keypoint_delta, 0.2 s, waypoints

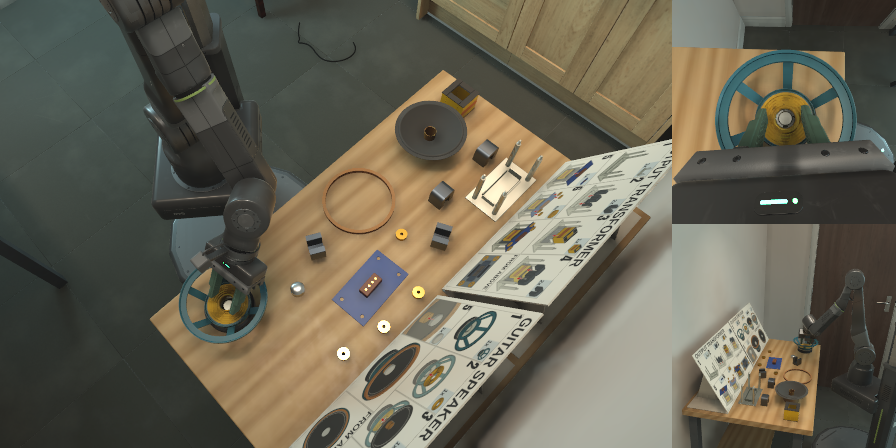R -245 930 279, -34 83 -44, -79 0 62, 44. Camera 996, -3 91 42, 100 4 0

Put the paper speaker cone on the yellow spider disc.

R509472498503499498501499496
